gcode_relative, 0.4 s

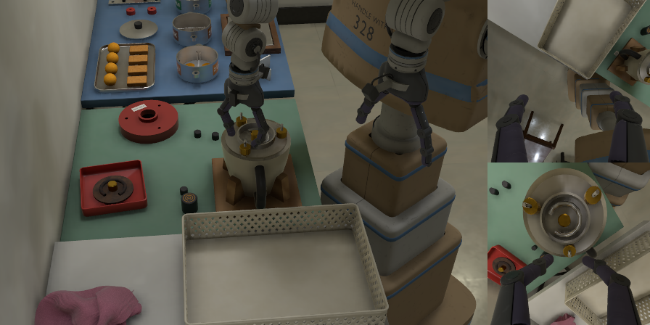R 388 -118 201, 1 0 -100, -26 97 0, 45, tips 0 -32 146, 0 29 147. L 331 223 381, 0 0 -100, 0 -100 0, 126, tips 0 75 146, 0 -74 147. Base. Camera 1102 774 1103, -47 -59 -65, -78 63 0

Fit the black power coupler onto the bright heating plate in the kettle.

T1 G91 G1 X55.2 Y-32.4 Z19.2 A0.1 B0.0 C28.6 S61.6
T1 M100 (thumb) 0.0 1.3 0.3
T1 M100 (index) 0.0 -1.3 0.2
